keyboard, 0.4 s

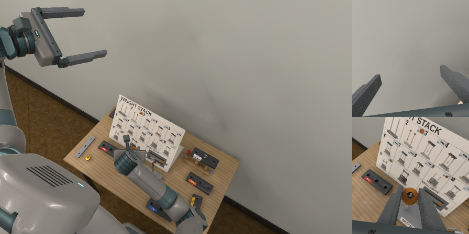R -107 1046 511, 0 79 61, 100 1 -1, 33. L -207 458 591, 70 29 65, 52 42 -74, 128. Base. Camera 2047, 8 83 56, 100 -9 0

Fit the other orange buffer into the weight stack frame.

R> f28 x6
